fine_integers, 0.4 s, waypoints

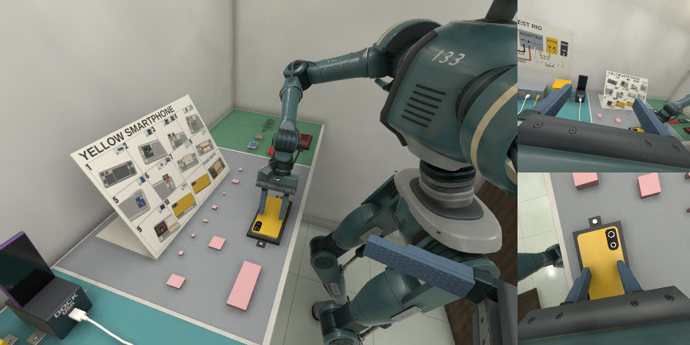R 371 -14 33, 9 35 -93, 97 -25 0, 47. L 334 427 369, 86 -50 -7, -50 -86 5, 110. Base. Camera 412 519 546, 1 -82 -58, -100 -5 6
37132,-1375,3274,-22805,-17644,-4304,4726,33383,42684,36895,19928,-4878,18351,11000,0,0,0

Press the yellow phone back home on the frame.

36814,-2365,6815,-22794,-17659,-4266,4729,33399,42683,36871,19929,-4879,18349,11000,-24,-13,-3
